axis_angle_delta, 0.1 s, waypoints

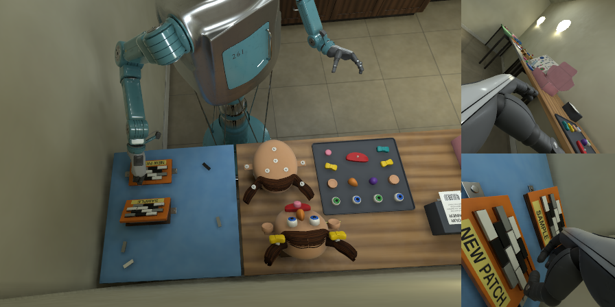R 89 -561 40, -25 -39 -89, 89 -46 -5, 9, tips 17 29 106, 18 64 108, 7 44 74. L 302 410 79, 77 -63 0, -63 -77 2, 96, tips 15 12 123, 21 -106 124, 4 -106 125. Base. Camera 648 -445 1114, -33 20 -92, 63 77 -6

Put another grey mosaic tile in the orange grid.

right position: 3.9 1.3 1.8; rotation: 0.14 0.20 0.97 10.3; gripper: 1.0; thumb: 0.0 -0.1 0.0; index: 0.0 -0.1 0.0; middle: 0.0 0.0 -0.1
left position: 0.0 0.0 0.0
base: 0.0 0.0 0.0
